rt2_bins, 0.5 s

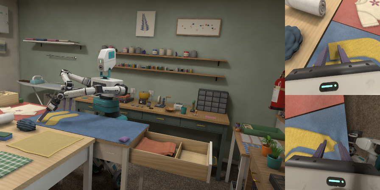R 374 -207 172, 7 0 -100, -100 4 -7, 51. L 703 -70 175, 42 -45 -79, -67 -74 7, 42. Base. Camera 1521 1558 724, -80 -58 -17, -60 80 8

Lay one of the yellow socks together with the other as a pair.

0 128 128 128 128 128 128 154 128 128 124 128 128 128 171 128 128 128
